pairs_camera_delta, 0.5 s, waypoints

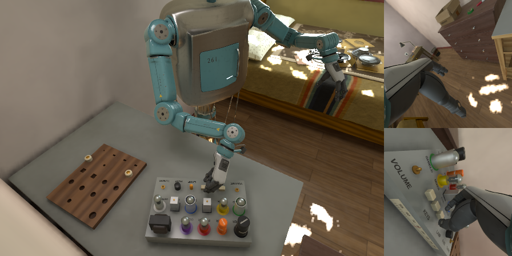R 54 214 828, -54 59 60, -5 68 -73, 15, tips 15 26 124, 15 68 125, 7 43 73. L 631 -168 1024, 3 72 70, -47 -61 64, 96, tips 15 12 123, 21 -106 124, 4 -106 125. Base. Camera 816, -3 -72 -70

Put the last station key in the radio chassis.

R: position x=-9 y=-33 z=-36 rotation rx=-0.9 ry=+23.9 rz=-24.8 grip=+1 thumb thumb_x=+1 thumb_y=-1 thumb_z=+0 index index_x=+0 index_y=+0 index_z=+0 middle middle_x=+0 middle_y=+1 middle_z=+1 | L: position x=+0 y=+0 z=+0 | base forward=+0 left=+0 turn_left=+0.0
